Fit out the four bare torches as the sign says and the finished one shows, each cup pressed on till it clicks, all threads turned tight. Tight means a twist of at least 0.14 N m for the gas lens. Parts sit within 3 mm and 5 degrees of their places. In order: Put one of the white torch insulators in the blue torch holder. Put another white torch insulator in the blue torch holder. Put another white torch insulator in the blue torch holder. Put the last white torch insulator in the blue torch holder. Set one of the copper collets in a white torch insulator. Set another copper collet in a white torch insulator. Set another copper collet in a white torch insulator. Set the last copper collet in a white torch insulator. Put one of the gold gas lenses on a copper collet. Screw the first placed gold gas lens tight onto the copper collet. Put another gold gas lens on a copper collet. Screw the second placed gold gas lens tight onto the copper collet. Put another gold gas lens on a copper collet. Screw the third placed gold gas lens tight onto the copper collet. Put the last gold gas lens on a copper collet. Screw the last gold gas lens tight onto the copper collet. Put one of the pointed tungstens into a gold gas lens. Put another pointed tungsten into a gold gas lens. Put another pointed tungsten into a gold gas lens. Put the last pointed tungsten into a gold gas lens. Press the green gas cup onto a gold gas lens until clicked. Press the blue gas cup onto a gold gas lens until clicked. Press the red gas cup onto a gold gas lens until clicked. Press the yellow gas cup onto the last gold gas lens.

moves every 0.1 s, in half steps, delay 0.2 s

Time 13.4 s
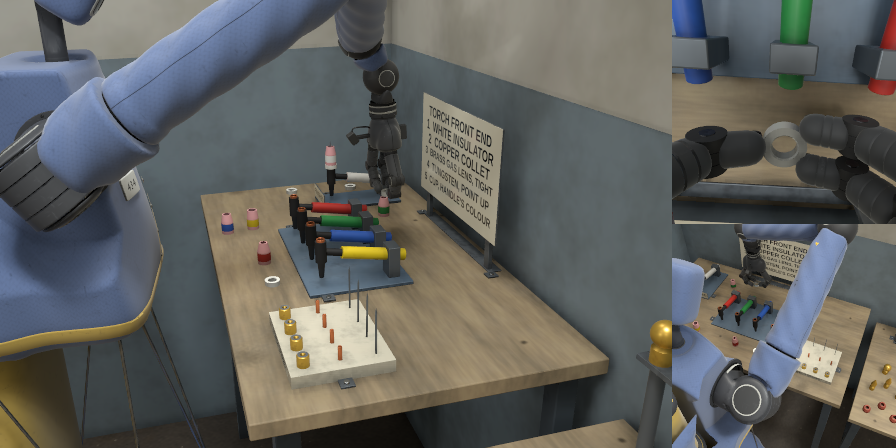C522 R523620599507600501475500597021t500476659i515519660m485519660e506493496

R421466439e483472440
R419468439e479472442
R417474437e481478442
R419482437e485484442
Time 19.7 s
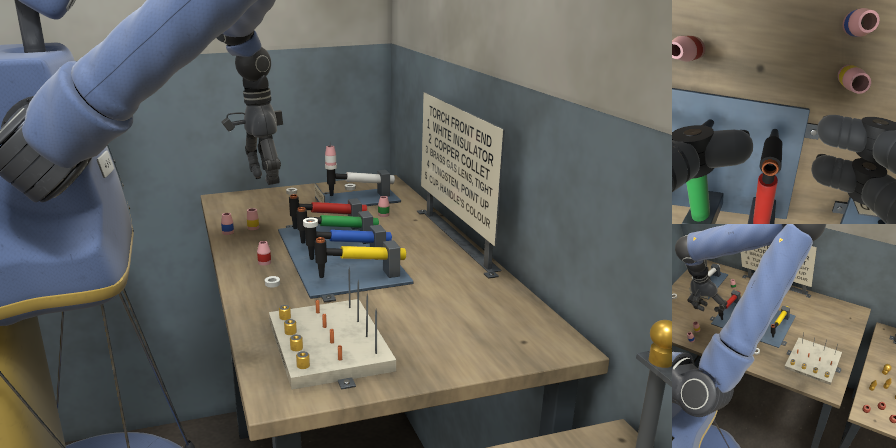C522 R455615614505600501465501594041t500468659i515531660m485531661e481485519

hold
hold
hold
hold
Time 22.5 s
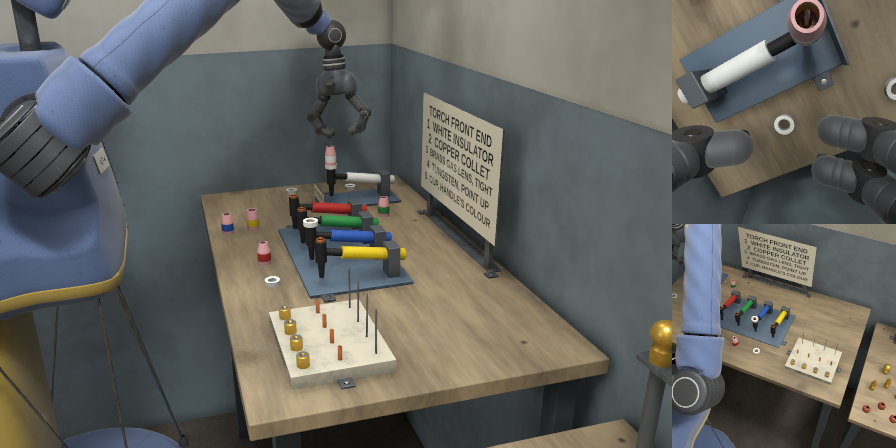C522 R503614693508599493402509519041t500468659i515531660m485531661e464498596

R509590517498484498500
R501570506500492498500
R498548502e520544506
R498522498e516530499
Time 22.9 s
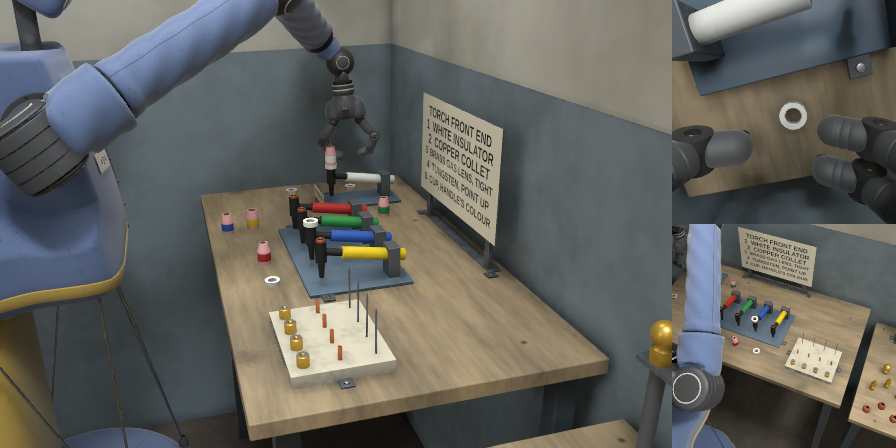C522 R508633699509599492401510503041t500468659i515531660m485531661e469513603

Re510518501
hold
hold
hold
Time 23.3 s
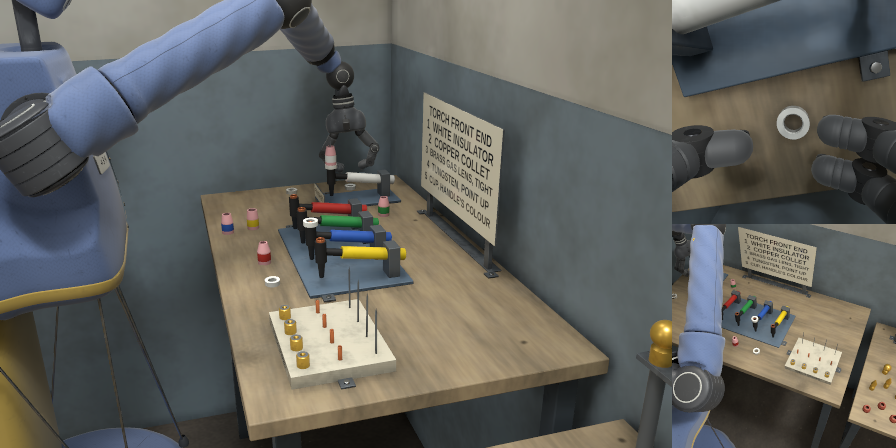C522 R508637699510599493401510503041t500468659i515531660m485531661e472516603

hold
R498512500
R496524500
R496536500
R498540498
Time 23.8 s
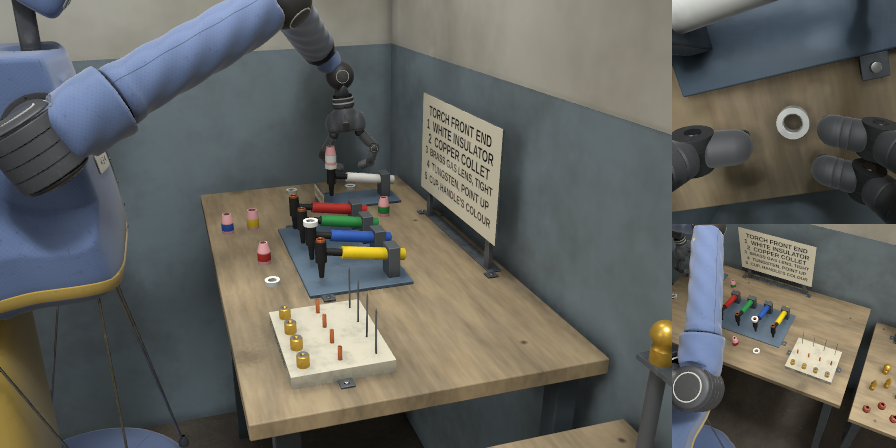C522 R508638699510599493401510503041t500468659i515531660m485531661e472517603

R498534498
R498522498t500507500i500496500m500495500e512530503
R498514500t500508500i500495500
R498514500i500495500m500494500
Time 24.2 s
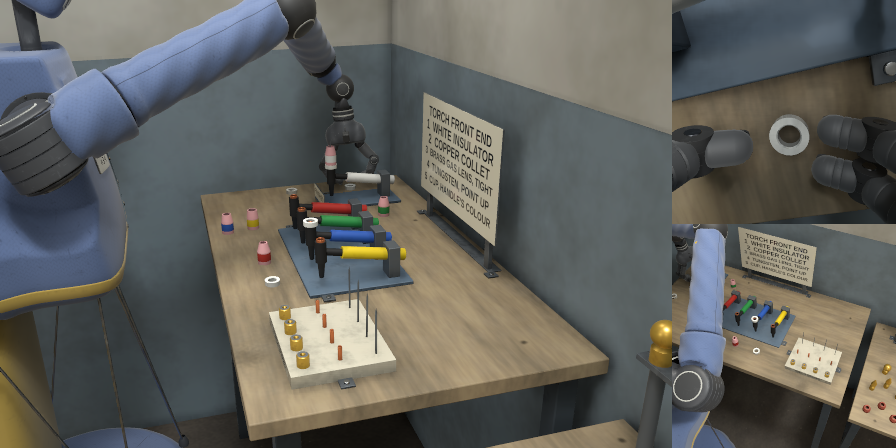C522 R508647699510599493401510503041t500468659i515531660m485531661e474523604

Rt500503500i500495500m500494500
Ri500495500m500494500
R498496498t500501500i500495500m500494500
Rt500502500i500495500m500494500
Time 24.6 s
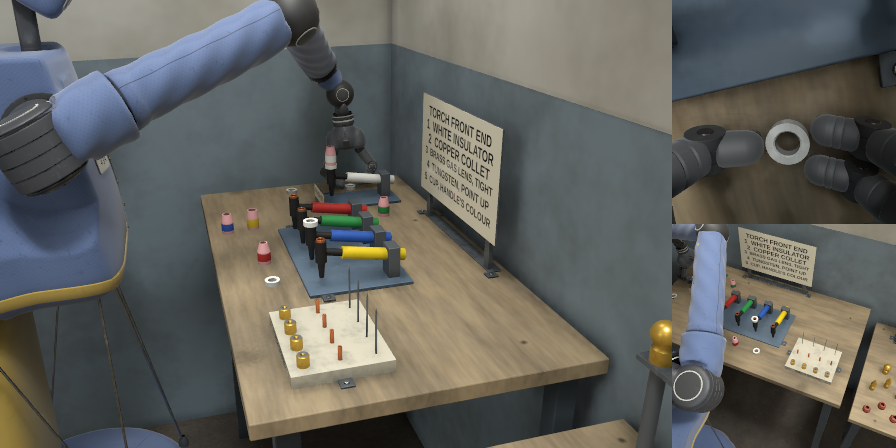C522 R507650699510599493401510503027t500475659i515525660m485524661e475525604

Rt500503500i500495500m500494500
R498498500500500502500t500504500i500495500m500494500
Rt500499500i500499500m500499500
Rt500502498i500498499m500498498
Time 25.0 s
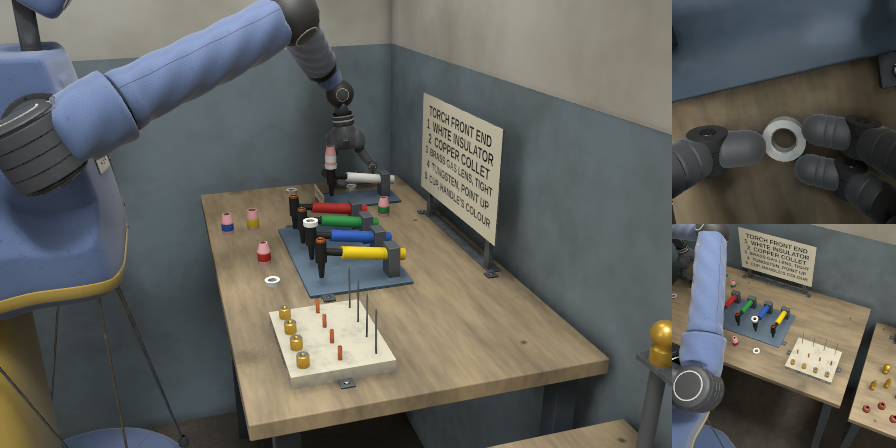C522 R507650699510599493401510503020t500477659i515520660m485518661e475525604

Rt500504497i500497498m500496497
Rt500506497i500496498m500495497
Rt500506497
Rt500508497i500494498m500494498
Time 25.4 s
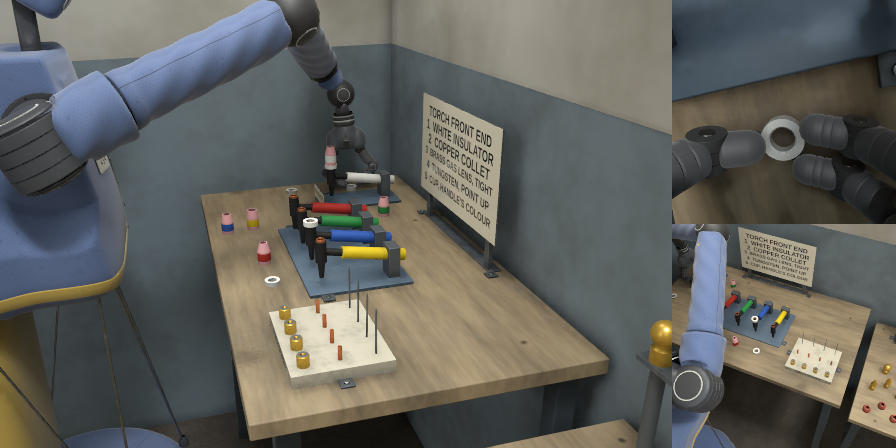C522 R507650699509599493401509503019t500476659i515519660m485517661e475526604

R498494500m500494497
R498482500
R498464498
R496438496500506500500
R495418492500512500500
R494404481502522500500
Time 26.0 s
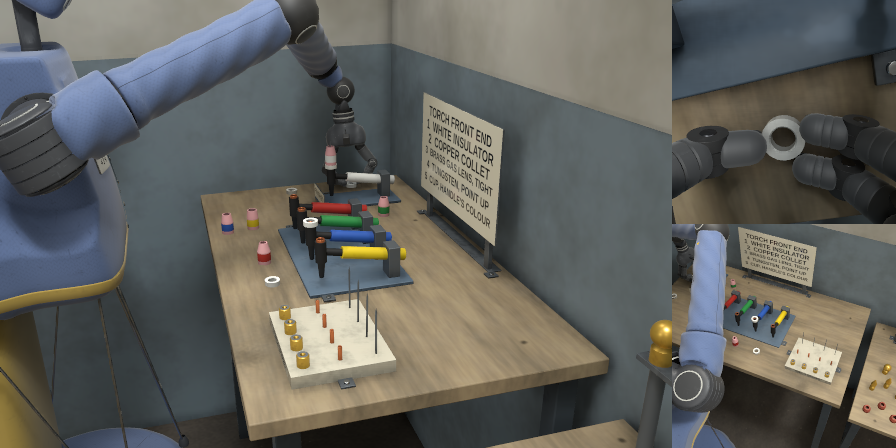C522 R507647699509599493401510503019t500477659i515520661m485517661e475523603

R490400473502530500500
R487402461502534502500e489436465
R482408450500536502500e483426458
R477412440500536502500e487424447
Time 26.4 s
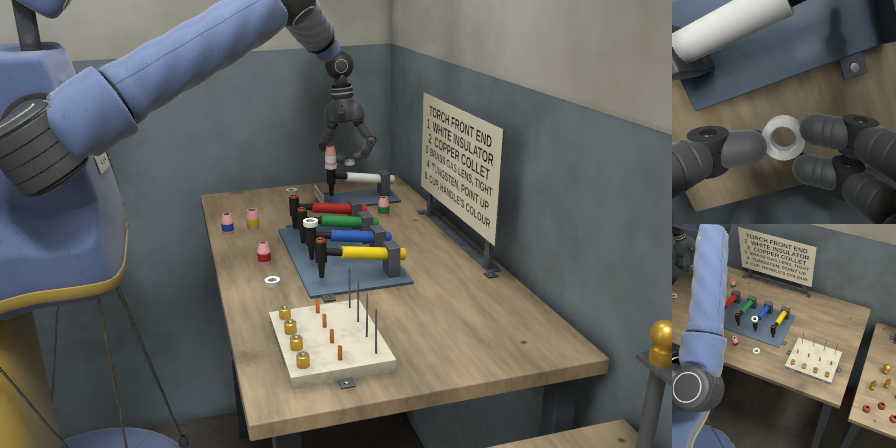C522 R506625694508599493403509521019t500477659i515520661m485517661e473509595

R474422430500536502500e493430437
R471434419500536502500e502442428
R469444413500536502500e499442422
R468456409500536504500e503450418
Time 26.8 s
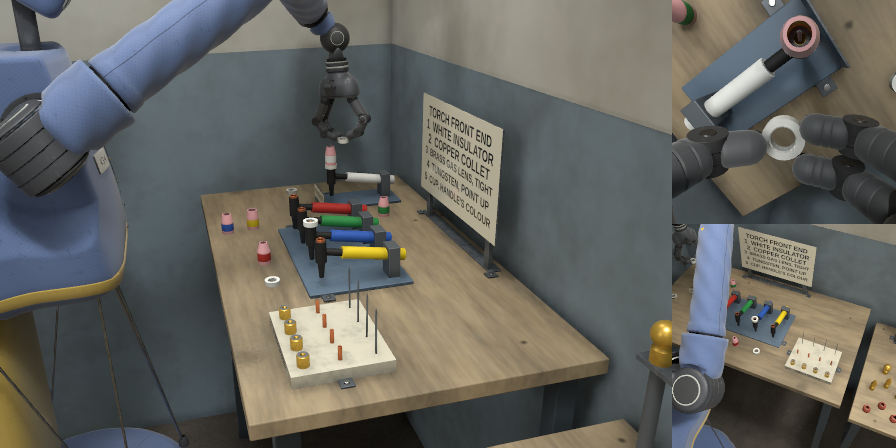C522 R502610683506600492410509543019t500477659i515520661m485517661e471496585

R464462407498536504500e509462414
R464474403498536502500e503460414
R464482403498534502500e504466412
R462488400498534502500e516484409
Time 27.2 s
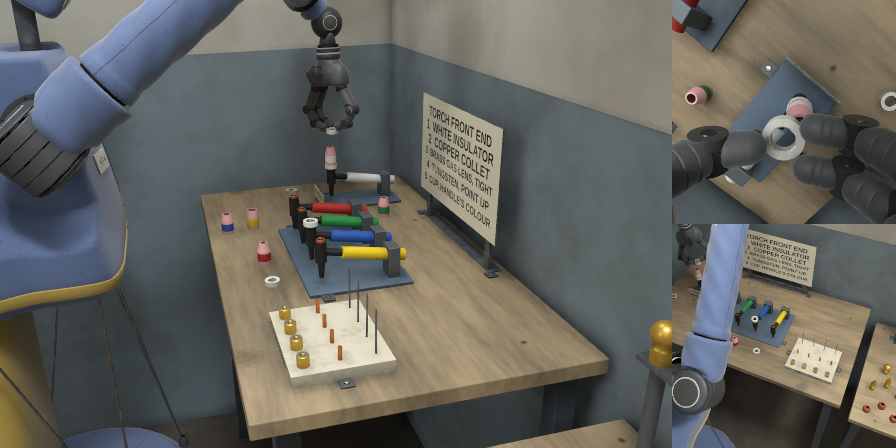C522 R494599662503600492427508568019t500477659i515520661m485517661e472482561

R460498400498536504500e524500408
R462506400496536504500
R462512402496536502500
R462522404496536502500
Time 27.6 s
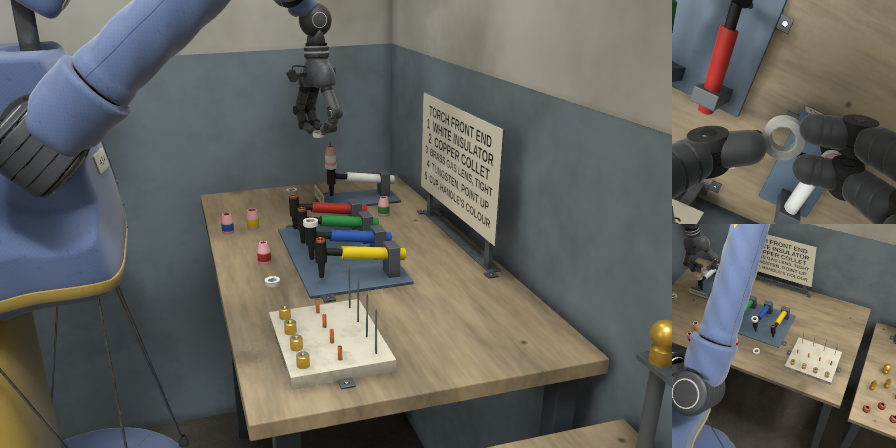C522 R486598640500600491447507584019t500477659i515520661m485517661e475480540

R464530409496534502500e527524418
R467542417498526502500e526528430
R472552431498516502500e527532444
R482548456498508502500
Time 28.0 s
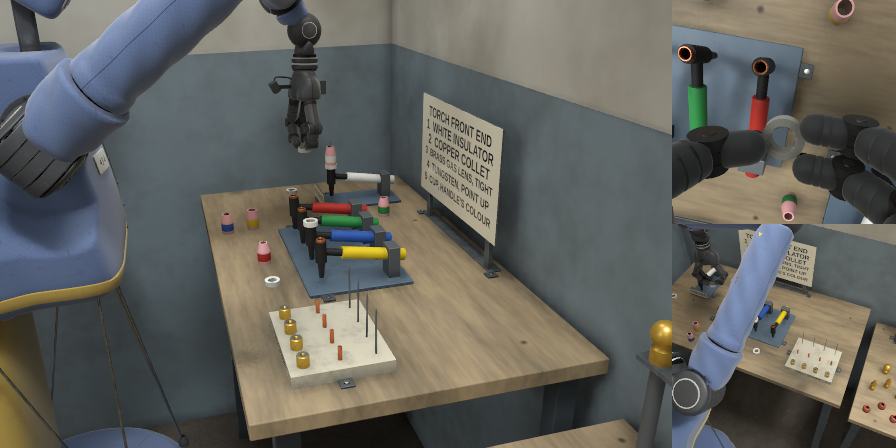C522 R479602623497599490467509594019t500477659i515520661m485517661e479483526

R490536481
R494520496
hold
hold
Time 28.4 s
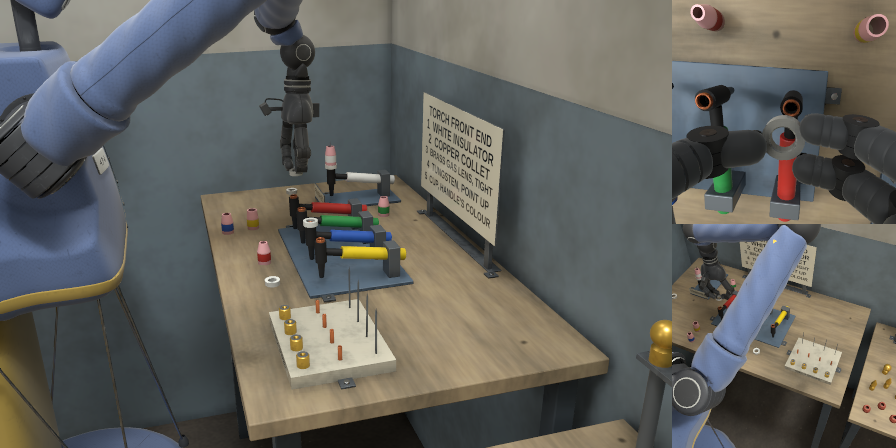C522 R475612612496599490474509596019t500477659i515520661m485517661e484489518

hold
hold
hold
R498496504
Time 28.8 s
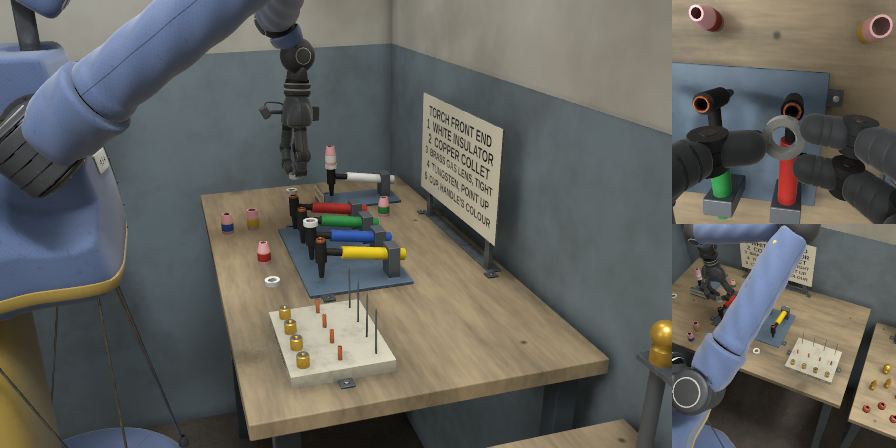C522 R475613612496599489474509596019t500477659i515520661m485517661e484489518

hold
hold
hold
R494512501
R490526501
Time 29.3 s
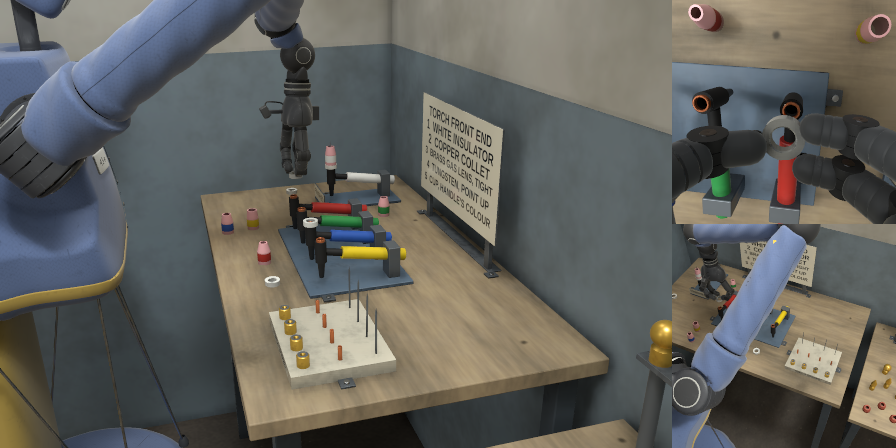C522 R475612612496599489474509596019t500477659i515520661m485517661e484489518

R488538501
R490540501e515524511
R492534501
R496522502
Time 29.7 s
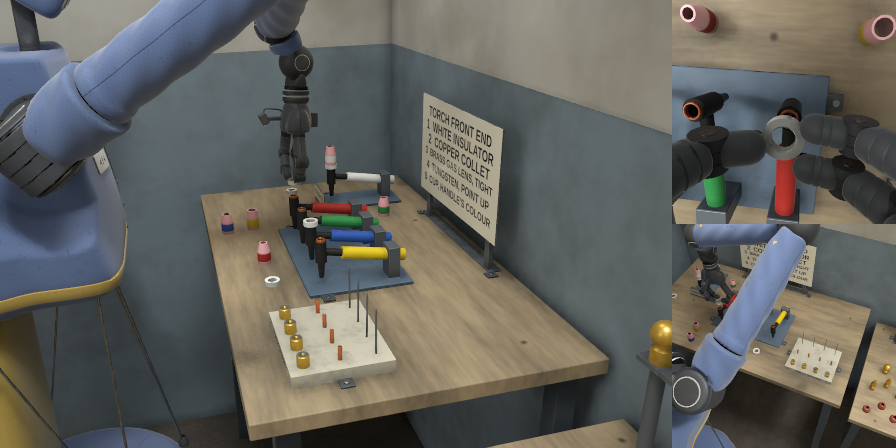C522 R474618612496599489474509596019t500477659i515520661m485517661e486492519

R498516502
R498512502
R498506500
hold
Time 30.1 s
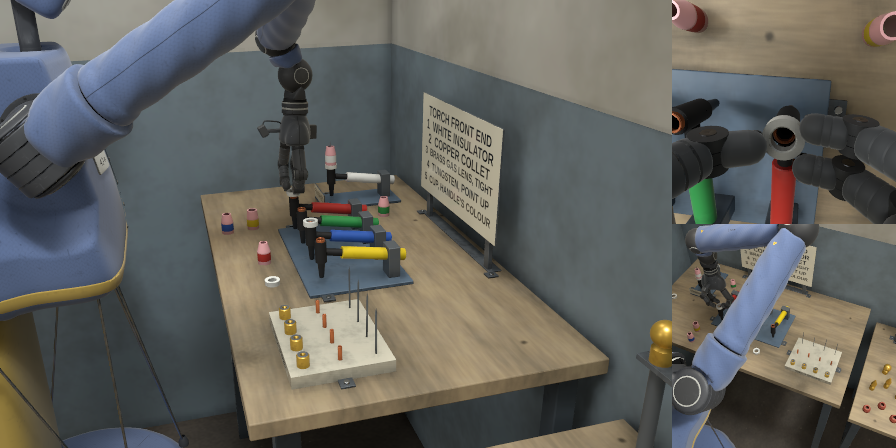C522 R473624612496599489474509596019t500477659i515520661m485517661e488496521

hold
R496498502
Rt500505497i500495497m500496498
R498498502t500502499i500498499m500498499
Rt500499500i500501500m500501500
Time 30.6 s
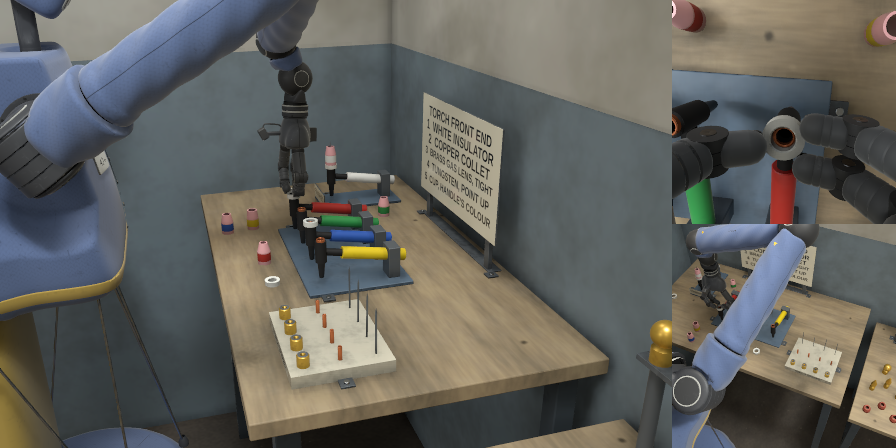C522 R473625612496599489474509596019t500477659i515520661m485517661e488496521

Rt500498500i500502500m500503500
Rt500496500i500504500m500504500
Rt500494500i500507500m500509500
Rt500497500i500505500
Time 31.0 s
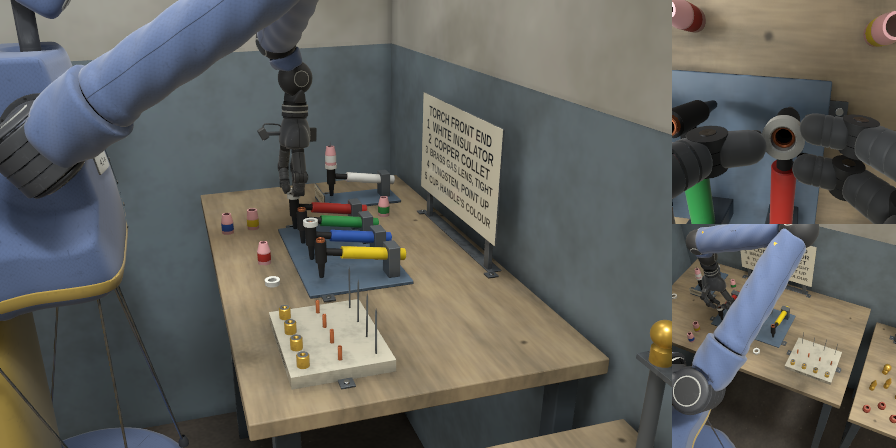C522 R473625612496599489474509596020t500476659i515520661m485518661e488496521

Rt500499499m500505499
hold
Ri500500499
R498496502
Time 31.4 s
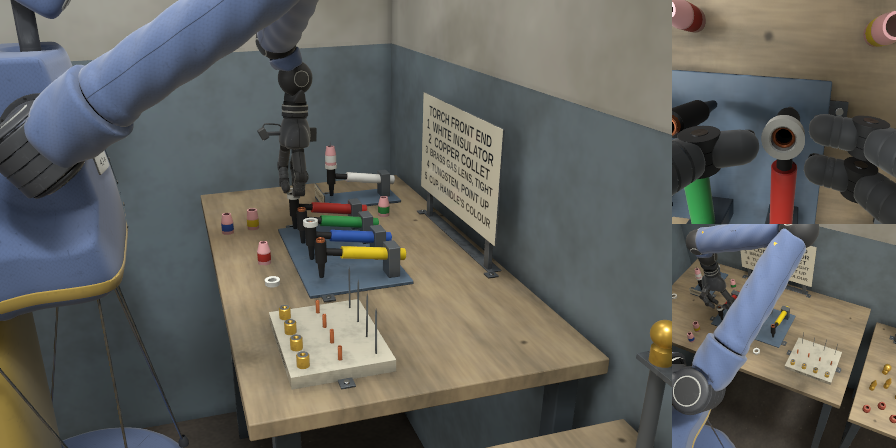C522 R473625612496599489474509596032t500472659i515526661m485526661e488496521

R498484502
R498472504t500497500i500504500m500504500
R494470518t500496500i500505500m500505500
R493478536t500496500i500505500e491488529
R491488563e495494556
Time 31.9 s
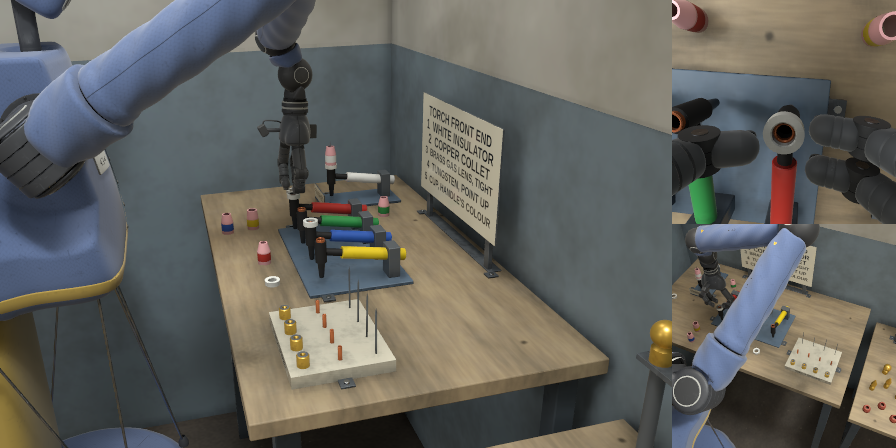C522 R473621613496599489474509596034t500471658i515527660m485527660e487494521

R488496587502500498500e498504572
R487504599504500498500e501512580
R485508601506500499500e499516582
R485510603506500497500e497518584
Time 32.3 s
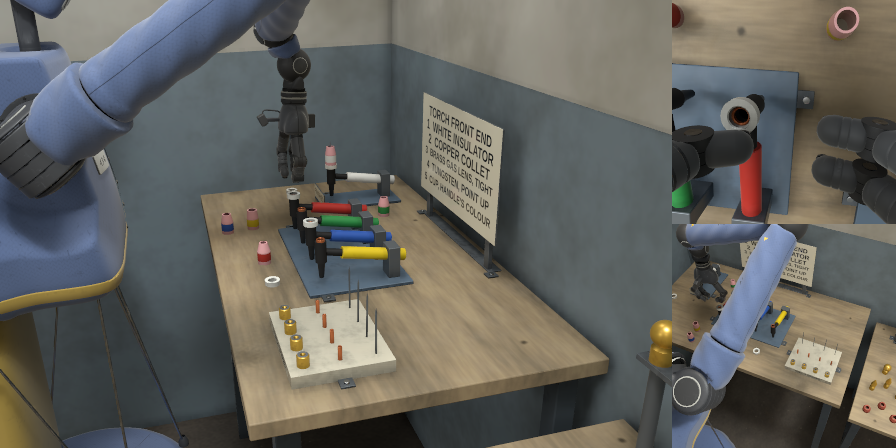C522 R472619627496599490474508596040t500468658i515531660m485531660e486493536

R485512603506500497500e495522586
R485514603e495524586
R487518603506500499500e493526584
R487520603506500497500e489528581
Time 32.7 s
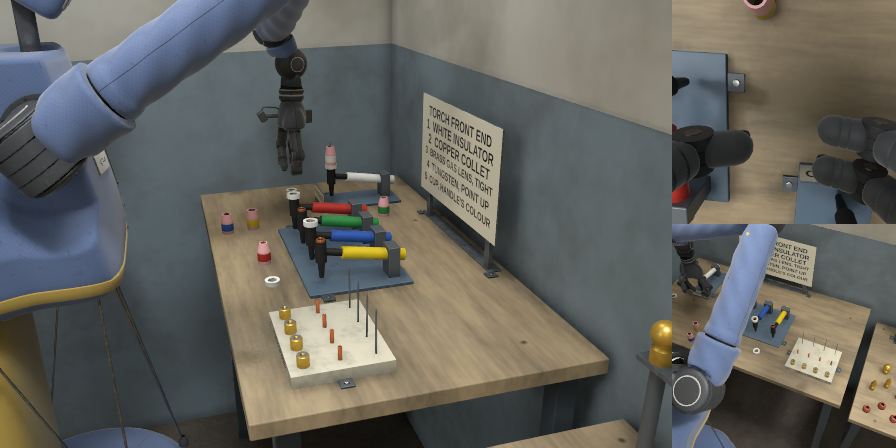C522 R470622649497600493475506597041t500468658i515531660m485531660e484497556

R487522601506500497500e487530581
R485526599506500497500e485532581
R488530597506500497500e485536579
R488536591506500497500e486540575
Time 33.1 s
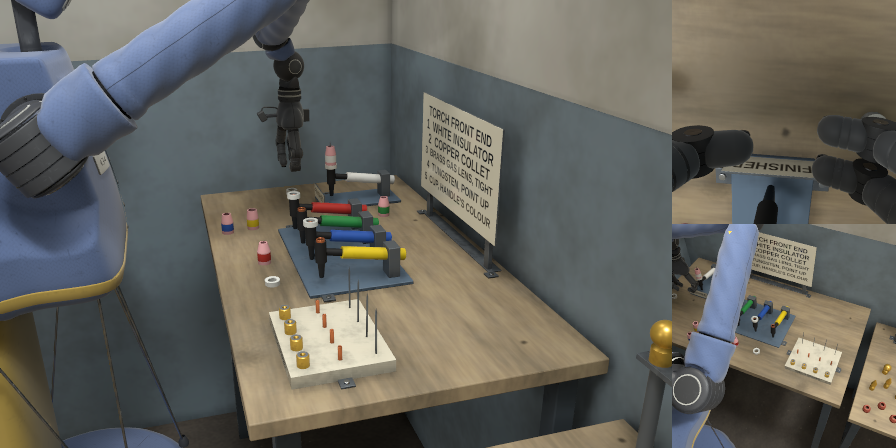C522 R467627671498600496475503597041t500468658i515531660m485531660e481502574

R489540579e486540567
R491538553504500498500e492534547
R496532528
R499516510
